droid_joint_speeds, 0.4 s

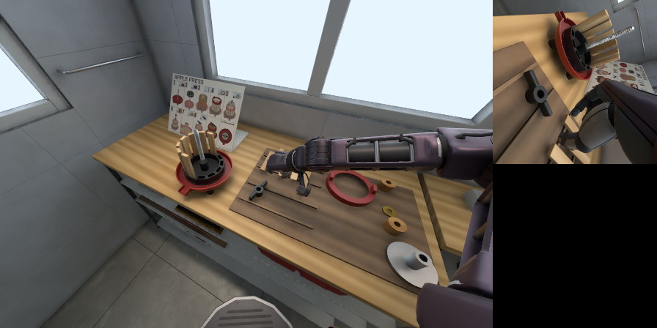R joints 113 52 -125 122 55 -36 22, 495 -122 116, 35 -18 -92, 49 87 1, 16, tips 13 19 105, 13 60 105, 6 36 62, -8 34 55, -18 33 50. Torso joints 602. Base. Camera 133 -6 526, 71 -3 -70, -4 -100 0

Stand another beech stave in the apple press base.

[-0.37, 0.60, 0.09, -0.09, -0.01, 0.21, -0.74, 0.79, 0.000, 0.000, 0.000, 0.000, 0.000, 0.000, 0.000, 0.000, 0.000, 0.000, 0.000, 0.000, 0.000, 0.000, 0.000, 0.010, 0.000, 0.000, 0.000]
